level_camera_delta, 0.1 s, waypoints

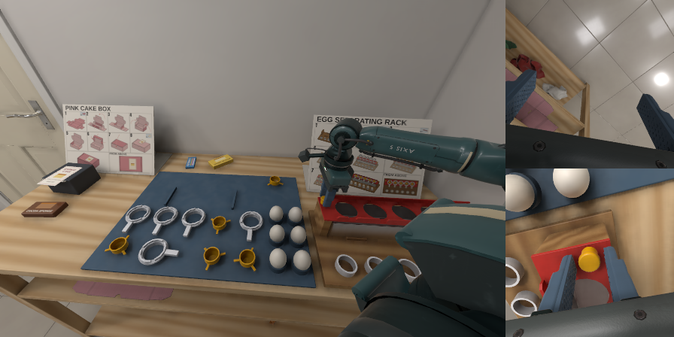R 218 395 402, 0 100 -1, 8 1 100, 31. L -553 303 -84, 0 100 0, -86 0 -51, 110. Base. Head -31 35. Camera 511, 0 58 81, 100 0 0

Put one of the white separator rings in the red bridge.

R500480500500500499500 L500500500 B500500500 E502500
